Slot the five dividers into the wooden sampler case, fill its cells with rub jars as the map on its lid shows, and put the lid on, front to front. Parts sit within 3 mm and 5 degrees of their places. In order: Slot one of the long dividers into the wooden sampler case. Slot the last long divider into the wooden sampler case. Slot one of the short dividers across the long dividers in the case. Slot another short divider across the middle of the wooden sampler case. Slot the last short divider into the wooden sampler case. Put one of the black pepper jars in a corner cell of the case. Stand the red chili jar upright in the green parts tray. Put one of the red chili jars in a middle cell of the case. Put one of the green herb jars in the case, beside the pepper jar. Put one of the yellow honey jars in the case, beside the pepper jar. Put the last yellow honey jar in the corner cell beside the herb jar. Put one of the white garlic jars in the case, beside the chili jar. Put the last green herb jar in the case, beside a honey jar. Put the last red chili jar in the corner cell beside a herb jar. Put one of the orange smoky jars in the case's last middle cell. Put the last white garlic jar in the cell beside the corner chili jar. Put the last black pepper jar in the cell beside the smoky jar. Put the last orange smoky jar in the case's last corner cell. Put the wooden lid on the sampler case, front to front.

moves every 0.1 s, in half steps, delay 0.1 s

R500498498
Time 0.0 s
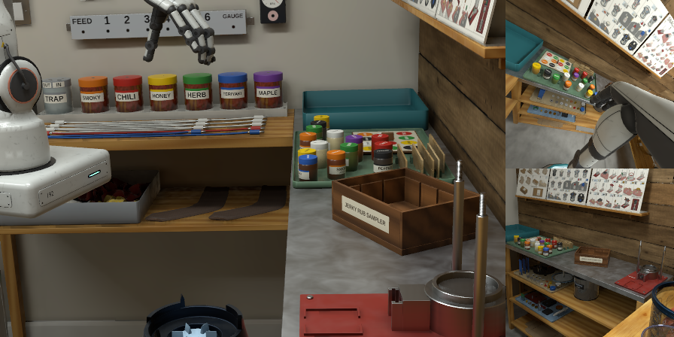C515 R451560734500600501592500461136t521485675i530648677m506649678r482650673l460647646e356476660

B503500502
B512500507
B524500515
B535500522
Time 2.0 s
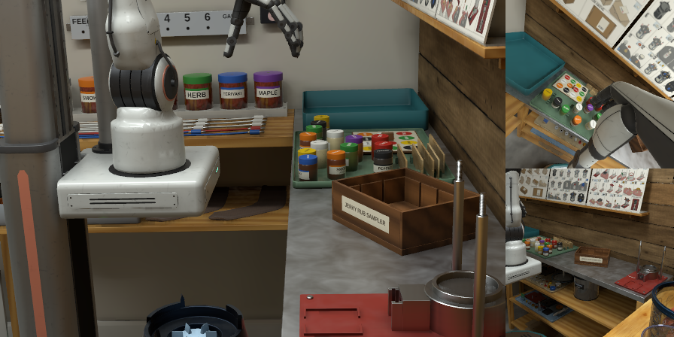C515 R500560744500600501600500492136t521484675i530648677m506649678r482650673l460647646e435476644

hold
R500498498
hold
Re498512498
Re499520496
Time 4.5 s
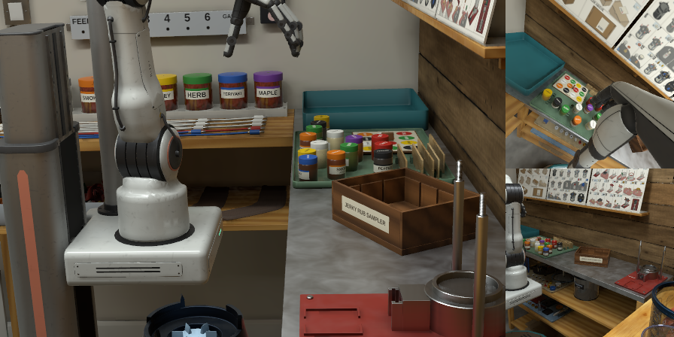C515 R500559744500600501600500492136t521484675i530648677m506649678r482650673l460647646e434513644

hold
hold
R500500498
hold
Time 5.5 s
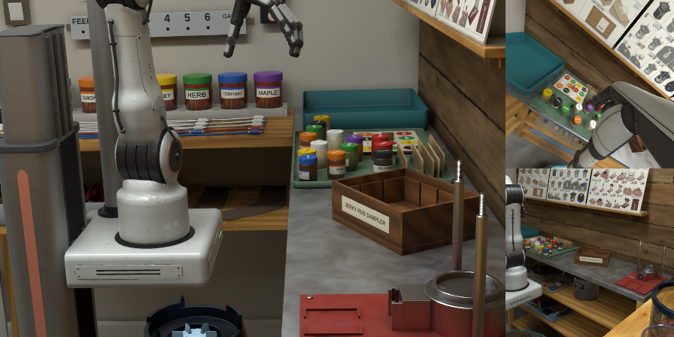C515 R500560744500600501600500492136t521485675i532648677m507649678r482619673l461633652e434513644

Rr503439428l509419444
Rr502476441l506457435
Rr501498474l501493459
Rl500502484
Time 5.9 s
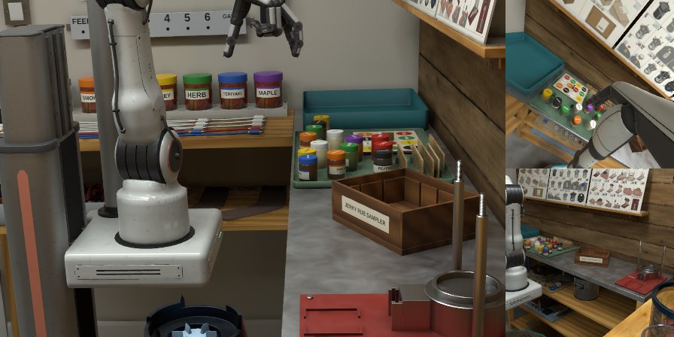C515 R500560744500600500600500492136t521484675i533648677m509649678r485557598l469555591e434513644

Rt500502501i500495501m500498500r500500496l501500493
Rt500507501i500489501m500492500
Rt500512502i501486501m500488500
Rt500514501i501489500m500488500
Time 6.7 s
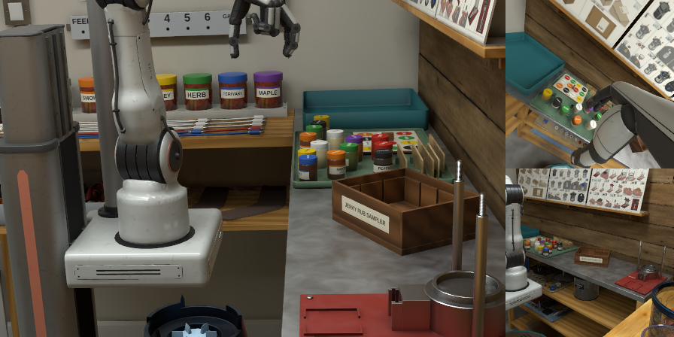C515 R500560744500600501600500492105t522500677i534625678m509628678r486557594l470555585e434513644

Rt500511500i500489500m500488500
Rt500512500i500489500m500488500
Rt500510500i500488500m500488500
Rt500510500i500488500m500488500
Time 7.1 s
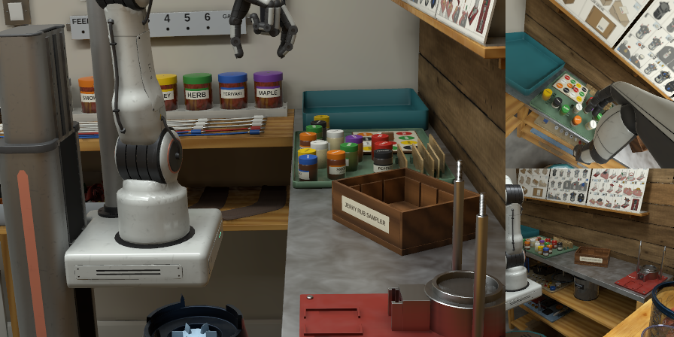C515 R500560744500600501600500492078t522513677i534611678m509613678r486557594l470555585e434513644

Rt500511500i500487500m500488500
Rt500510500i500487500m500488500
Rt500511500i500487500m500488500
Rt500511500i500492500m500488500
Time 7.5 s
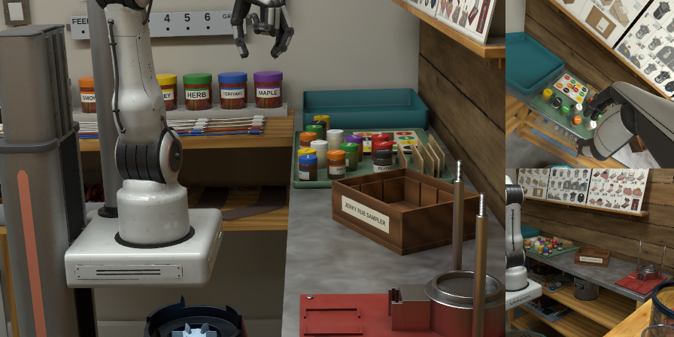C515 R500560744500600501600500492047t522527677i534593678m509596678r486557594l470555585e434513644

Rt500511500i500493500m500490500
Rt500512500m500495500
Rt500512500m500497500
Rt500503499i500497499m500498499
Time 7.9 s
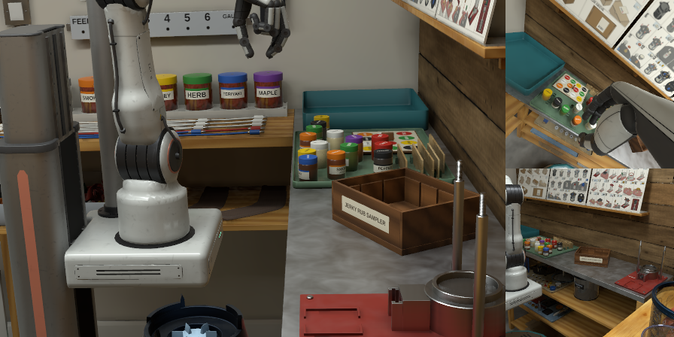C515 R500560744500600501600500492024t522541677i534586679m509587678r486557594l470555585e434513644

Rt501510497i499494498m500493498r500501497l501501498
Rt500504500i500500499m501500500r500501500l501500500
Rt500507499i500499499m500498499r500501500l500500499
Rt500511497i499496499m500496498r500501497l500500497
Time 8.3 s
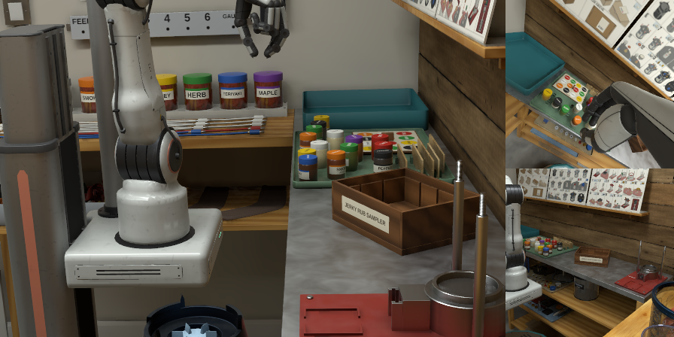C515 R500560744500600501600500492015t522548676i534584677m509584677r486557593l470556584e434513644

Rt499499501i500502501m500502501r500500501l500500501
Rt500502500i500501500m500500501r500499500l501500500
Rt499493503i501505502m500505502r500500503l500500502
Rt500497501i500502501r500500501l500500501
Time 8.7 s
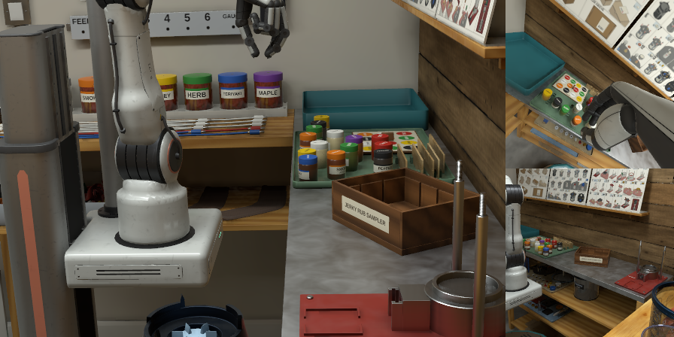C515 R500560744500600501600500492012t521551676i533584677m509584678r486557593l470556583e434513644

Ri500502501
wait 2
R501498496
hold
R499498496
hold
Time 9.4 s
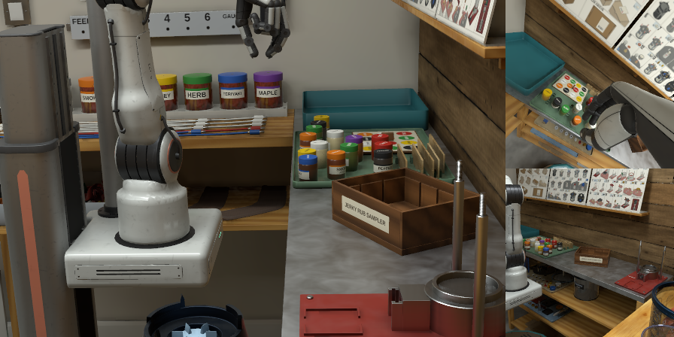C515 R500559744500600501600500492017t521548677i533586678m509586678r486557594l469555584e434513644

hold
hold
R511502495
R523506491500500498500
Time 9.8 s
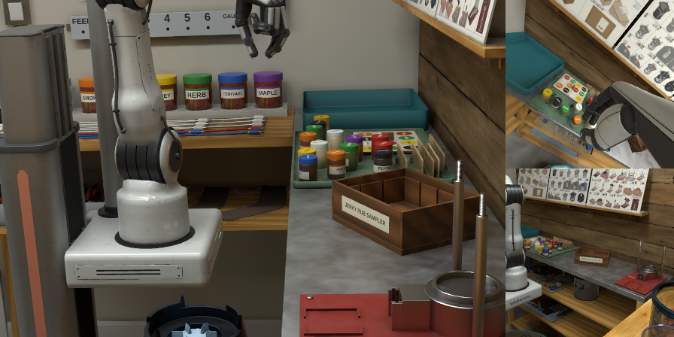C515 R501560744500600501600500492017t521548677i533586678m509586678r486557594l469555584e434513644

R542514487501500496500
R559520481499500492500
R575526477499498490500
R588528475499498490500
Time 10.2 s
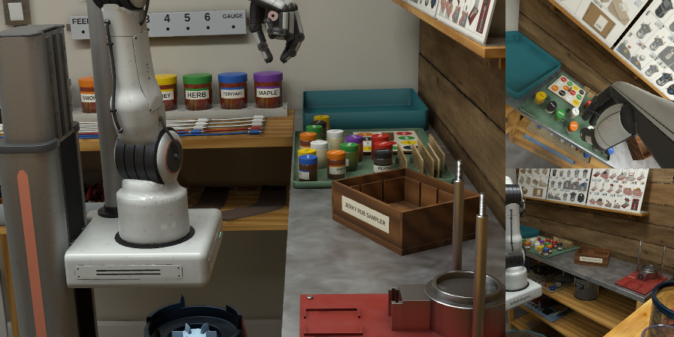C515 R514564740504600500600496493017t521548677i533586678m509586678r486557594l469555584e433513645

R594530474500500488500
R594532474500500486500
R592530473502500486500l501500500
R592530473500500486500
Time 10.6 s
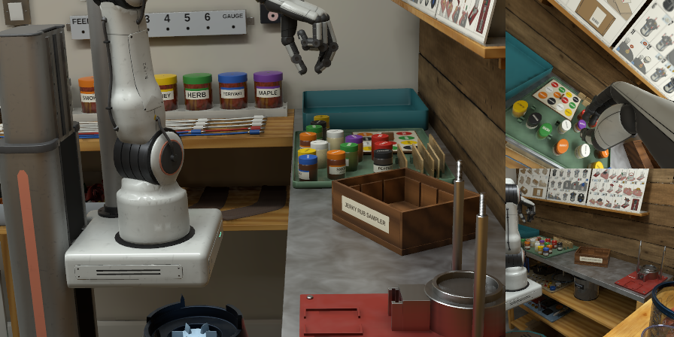C515 R532570736510599499599490494017t521548677i533586678m509586678r486557594l469555584e432513648

R594530474500500486500
R594532474500500486500
R594532474500500484500
R592530473500500484500
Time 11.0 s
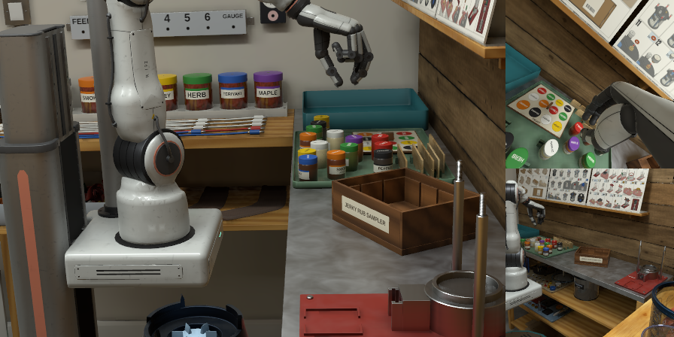C515 R555578730519598498598481495017t521547677i533586678m509586678r486557594l470555584e437512655

R592530473500498486500
R592530473500498486500
R592530473500500486500
R588530475500500486500
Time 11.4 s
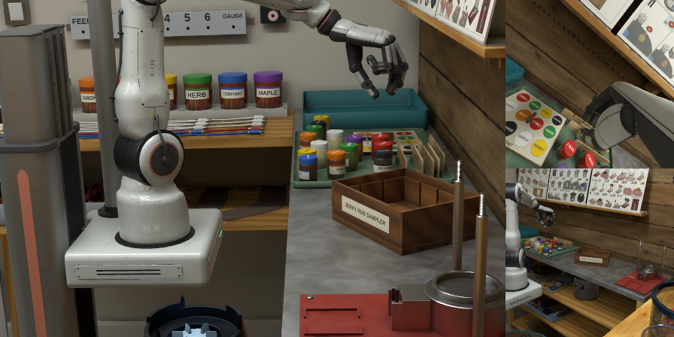C515 R574584726525597498597474496017t521547677i533586678m509586678r486557594l470555584e442512660

R579526478500500486500
R567520482502500488500
R552514484501500490500
R540512487499500490500
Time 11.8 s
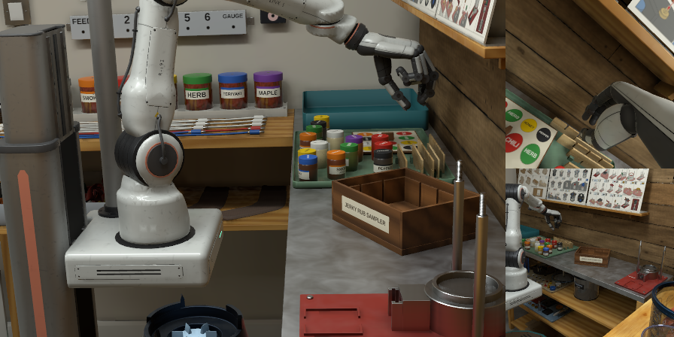C515 R592591721532595498595468497017t521547677i533586678m509586678r486557594l470555584e453514666

R527506491
R517502494
hold
hold
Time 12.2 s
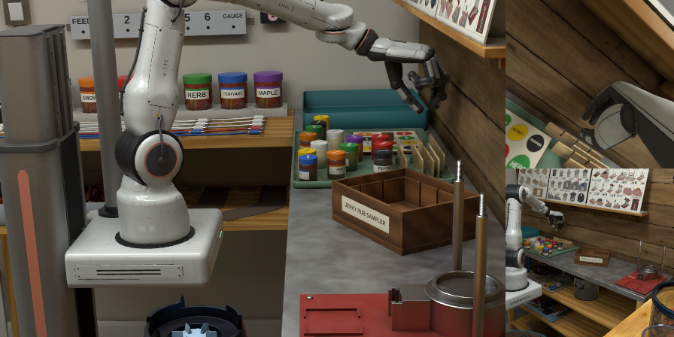C515 R596592720535594498594465497017t521547677i533586678m509586678r486557594l470555584e456515667

hold
hold
hold
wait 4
R496504501
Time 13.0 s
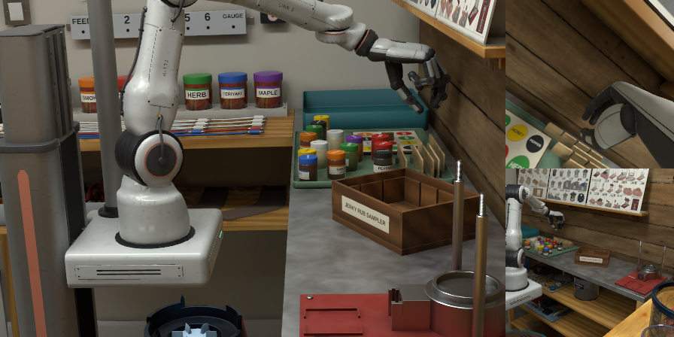C515 R596592720535594497593465497017t521547677i533586678m509586678r486557594l470555584e456515667

R494514503
R489532505500498498500
R485544508
R483554510
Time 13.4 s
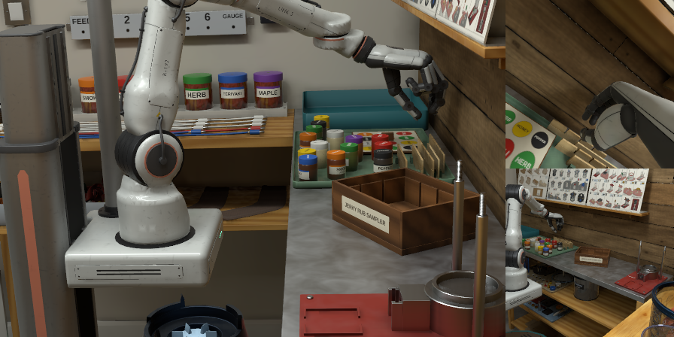C515 R595597722536593498593464497017t521547677i533586678m509586678r486557594l470555584e456515668

R485554510
R491550505
R496544499
R498538498
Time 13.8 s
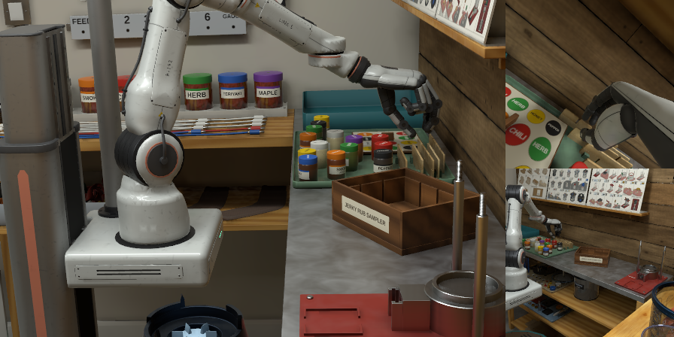C515 R592610724536593498593464497017t521547677i533586678m509586678r486557594l470555584e460516670

R498530498
R498520498
R498512498
hold
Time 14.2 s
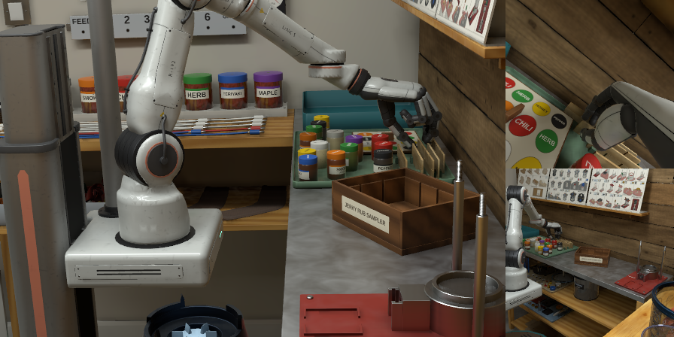C515 R592615724536593498593464497017t521547677i533586678m509586678r486557594l470555584e462516672

hold
hold
R498498498t500505500i500494500m500495500
R498500498
Rt500505500i500494500m500495500
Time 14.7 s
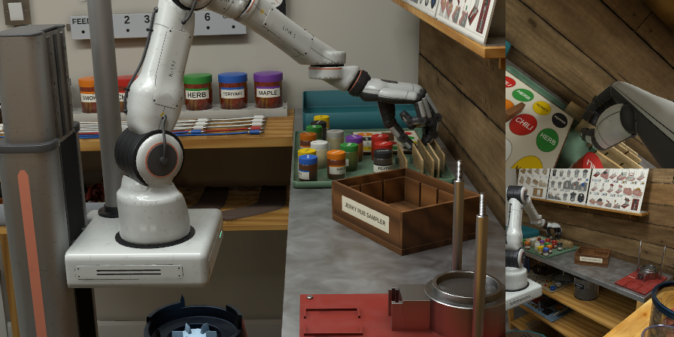C515 R592616724536593498593464497010t521551677i533582679m509582678r486557594l470555584e462517672

Rt500505500i500494500m500495500
Rt500504500i500494500m500495500
Rt500505500i500494500m500495500
Rt500502499i500497499m500499499
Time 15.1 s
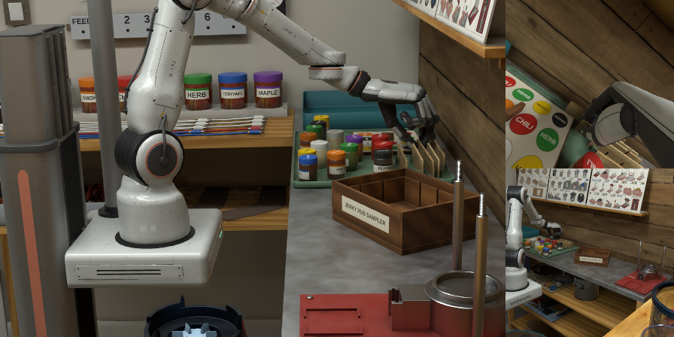C515 R592616724536593498593464497002t521554677i534577679m509578678r486557594l470555584e462517672

Rt501514495i498492497m500495497r500500498l500500498
Rt503527489i497487494m499489494r500500496l501500496
R498496498t504535484i496483492m499486492r500500496
R498486498t504534485r500500496l501501496
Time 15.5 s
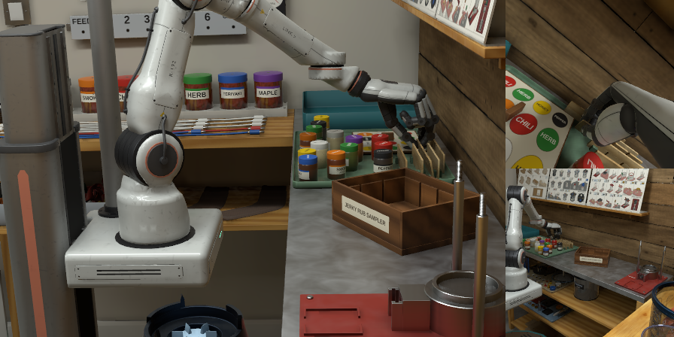C515 R592616724536593498593464497000t522556676i534576678m509576677r486557590l470556581e462517672

R498472498i495482492m499486493r500500496l501501496
R498450498r500501496
R498430498r500501496l500501497
R498414498500498500500r500501496l500501497
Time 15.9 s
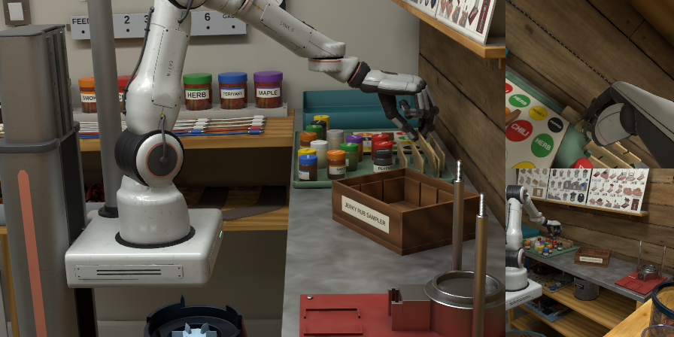C515 R592606723536593498593464497000t522557676i534576678m510576677r486557586l470557577e458515669

R495414489500498502500
R484426464501496508500r500501496l500501497
R472444436500492514500
R464466419500488516500
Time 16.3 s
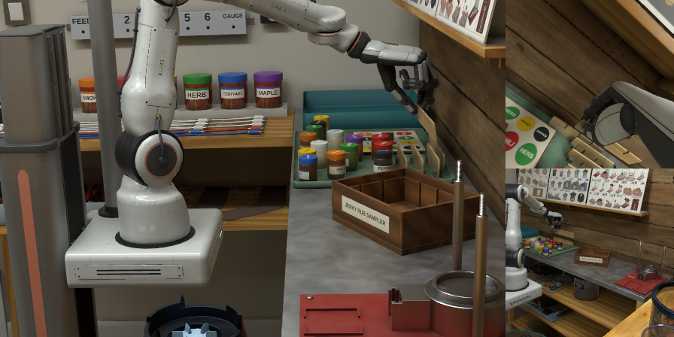C515 R589591716531595499595469500000t522557676i534576678m510576677r486558581l469558573e449513663

R461488412500488518500r499502498l500501499
R459498408498488518500
R457498406498488518500
R456498404500488516500
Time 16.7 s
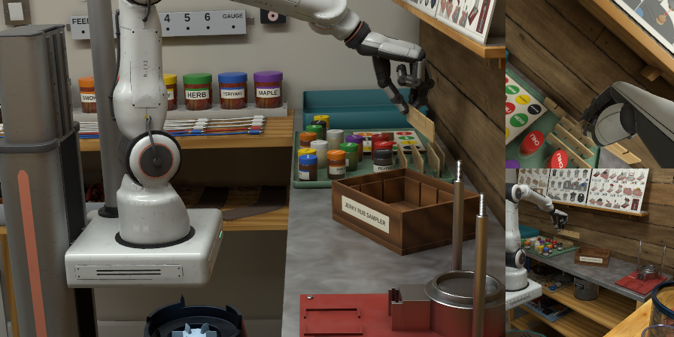C515 R580589697520598500598480510000t522557676i534576678m510576677r486560580l469559572e439512657

R456500402500488514500
R454500399499486510500
R454500399499486508500
R454500399501488504500
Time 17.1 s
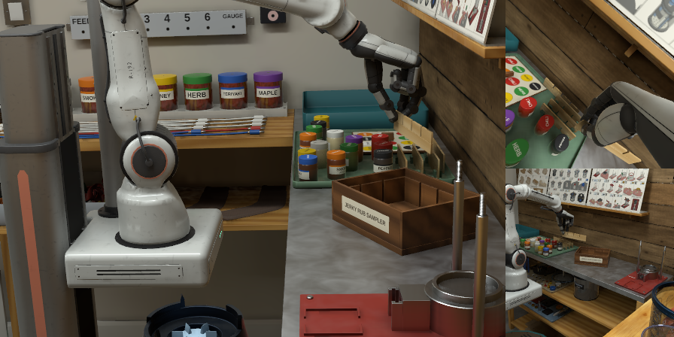C515 R570589676513599502597487520000t522557676i534576678m510576677r486560580l469559572e429513657

R452502401502488500500
R450502401501488496500
R450504399501488492500
R452504401503488488500
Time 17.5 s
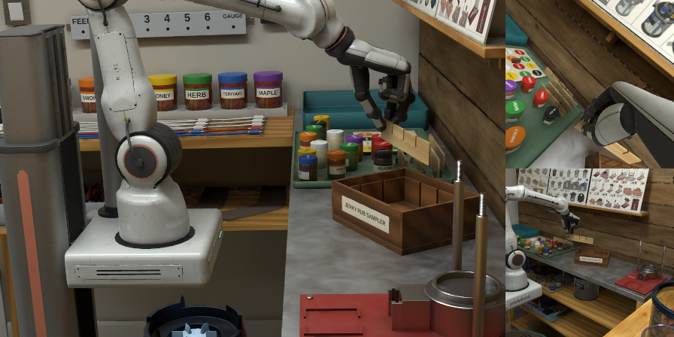C515 R561589655517598506594482528000t522557676i534575678m510576677r486560580l469559572e421514662

R452504403506490485500
R451506405506490483500
R451506407504488480500
R455508410504488480500
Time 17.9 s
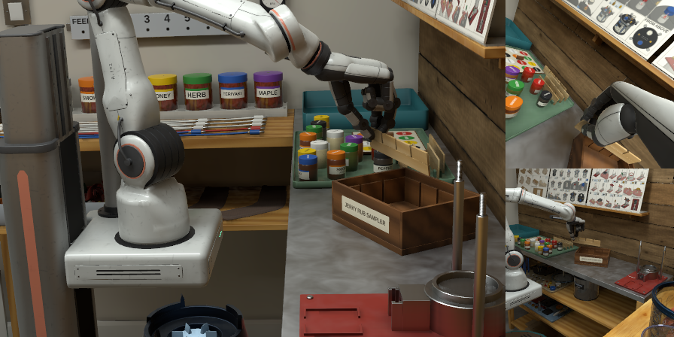C515 R551588634532594512587465535000t522557676i534575678m510576677r486560580l469559572e423515670

R460510418506490485500
R468516435505492491500
R477524455503494494500
R485526474502496498500
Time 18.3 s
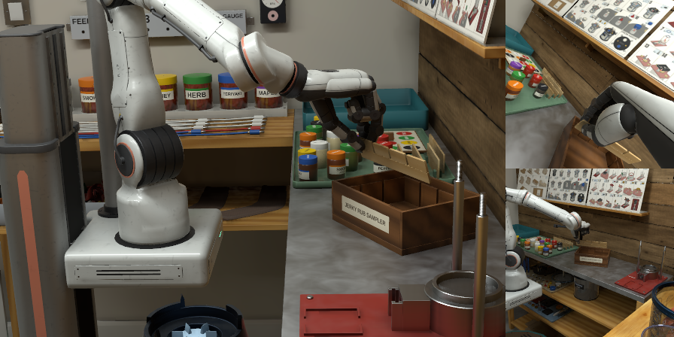C515 R545591620542589517580454539000t522557676i534575678m510576677r486560580l469559572e432513666

R493524489
R498516498
R498508502
hold
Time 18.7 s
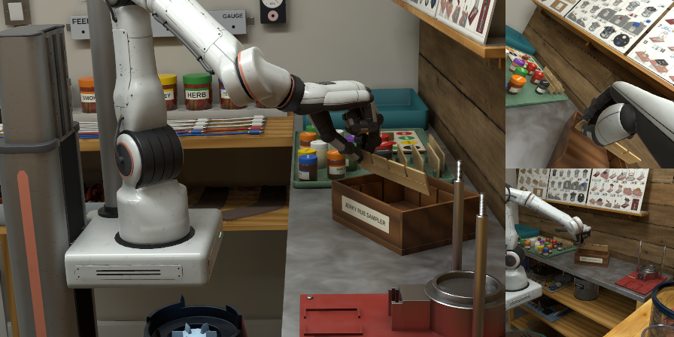C515 R544594619542589519580454539000t522557676i534575678m510576677r486560580l469559572e434513664

hold
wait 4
R502500500
hold
hold
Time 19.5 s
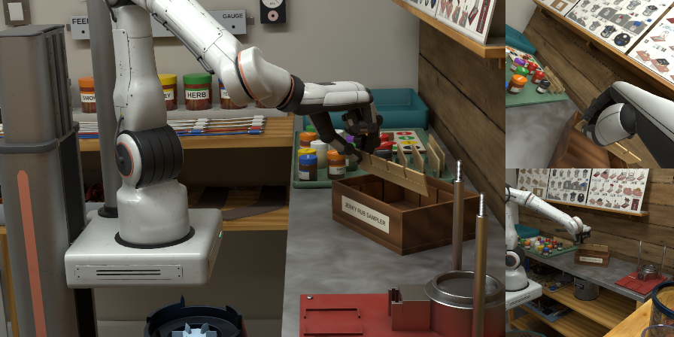C515 R544594619542589518580455539000t522557676i534575678m510576677r486560580l469559572e434513664

hold
R501514496497502496500
R501524492493504491500
R501522496
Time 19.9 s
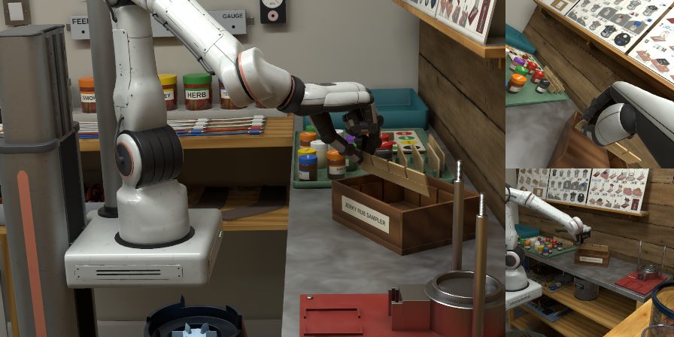C515 R544596618543589516579454539000t522557676i534575678m510576677r486560580l469559572e434513664

R500514500496502498500
R500508502
R497502506
hold
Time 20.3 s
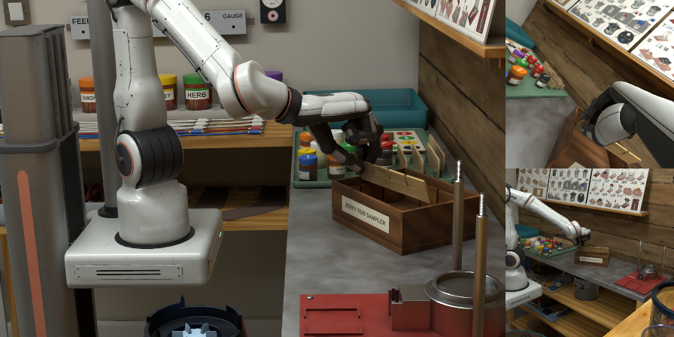C515 R545599618546588514579453539000t522557676i534575678m510576677r486560580l469559572e434513664

R498500502
R500502498504500501500
R500504498506500503500
R501508496
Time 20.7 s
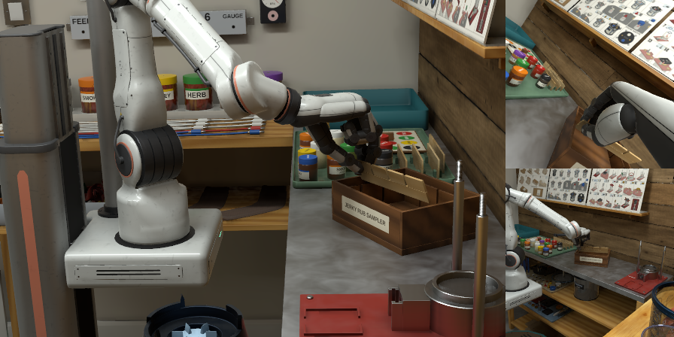C515 R544599619546588515579452539000t522557676i534575678m510576677r486560580l469559572e434513664

R500508498502498500500
R500506498t505533486r500501499
hold
R500500500
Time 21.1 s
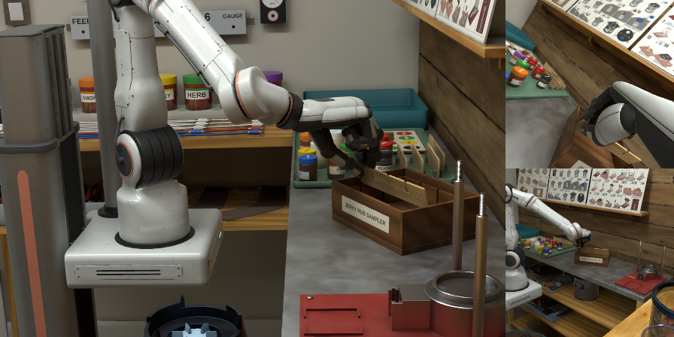C515 R545601618545588517579452539000t522557676i534575678m510576677r486560579l469559572e435512662

hold
hold
R498504500
R496506499
R496506498
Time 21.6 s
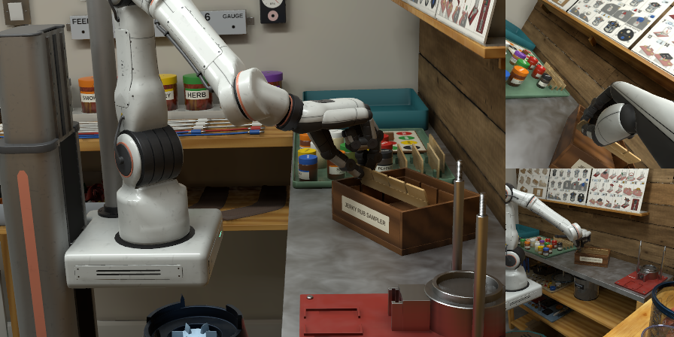C515 R544602618545588517579452539000t522557676i534576678m510576677r486561579l469559572e436512662

R498506498500502500500
R496506499
R496506499498502502500
R496506498497500506500
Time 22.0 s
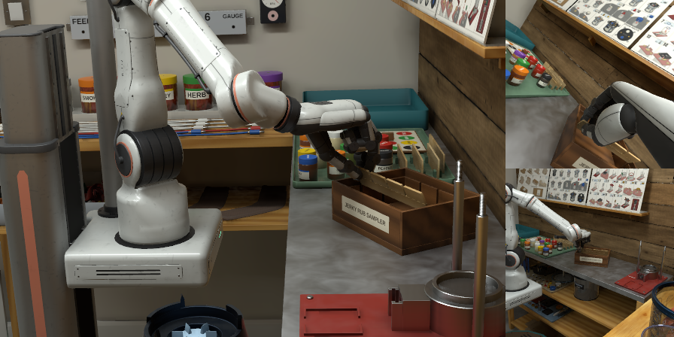C515 R544602618545588516579452538000t522557676i534576678m510576677r486561579l469559572e435512662

R498504498497496510500
R506504503494498515500
R511504507490504519500
R513504508487502523500
